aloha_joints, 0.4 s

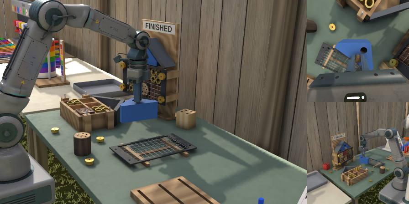R joints 10 19 8 94 -3 67 -125, 557 -29 155, 1 -1 -100, 82 57 0, 15. Torso joints 361. Base. Camera -269 -1219 597, 58 76 -30, 80 -60 3
[0.171, 0.331, 0.146, 1.639, -0.058, 1.168, -2.185, 0.14, 0.361, 0.000, 0.000, 0.000]

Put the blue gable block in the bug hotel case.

[0.060, 0.314, 0.127, 1.570, -0.045, 1.255, -1.801, 0.08, 0.361, 0.000, 0.000, 0.000]
